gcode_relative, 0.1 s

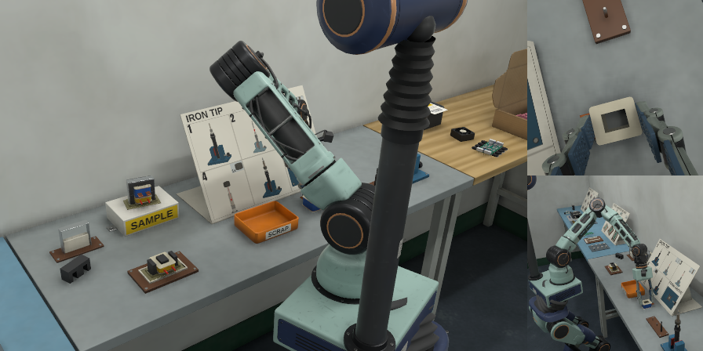R 334 -387 841, -12 -30 -95, -93 36 1, 51. Camera -348 885 1675, 49 -73 -48, -82 -57 3

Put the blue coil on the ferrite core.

G91 G1 X-0.3 Y0.2 Z10.9 A0.0 B0.0 C0.0 S39.5
